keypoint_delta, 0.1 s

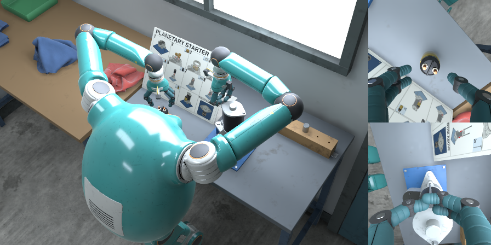R 50 1243 1104, 0 100 0, 66 0 75, 0, tips 0 -9 130, 12 -3 127, -12 12 132. L -202 1344 1204, 0 100 1, -100 0 -3, 62, tips 0 40 146, 12 -39 147, -12 -39 147. Base. Camera 1465, -6 78 63, 100 8 0

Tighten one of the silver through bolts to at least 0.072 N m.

R500500500500500500500500500t500498500i500502500m500501500 L500500500496500500505500501t500500500i500500500m500499500 B500500500
